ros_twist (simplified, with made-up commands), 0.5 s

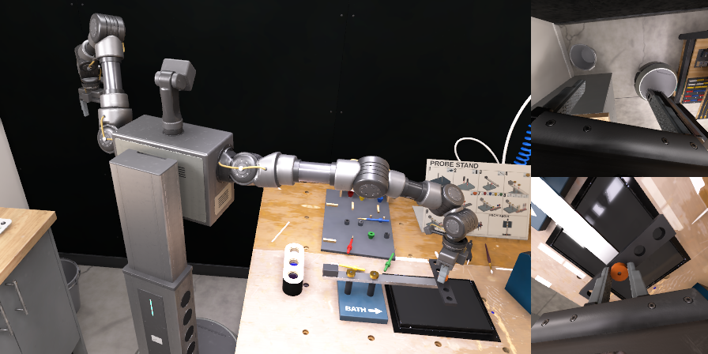R 150 -906 133, 0 0 -100, 97 -24 0, 28. L 308 576 344, 0 0 -100, 0 -100 0, 110. Base. Camera -1000 -755 1083, 79 32 -51, 39 -92 2

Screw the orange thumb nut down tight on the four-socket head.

right_twist: {linear: {x: 0.001, y: 0.000, z: 0.000}, angular: {x: 0.00, y: 0.01, z: -0.01}}
right_gripper: {position: 0.043}
left_twist: {linear: {x: 0.000, y: 0.000, z: 0.000}, angular: {x: 0.00, y: 0.00, z: 0.00}}
left_gripper: {position: 0.110}
cmd_vel: {linear: {x: 0.000, y: 0.000}, angular: {z: 0.000}}
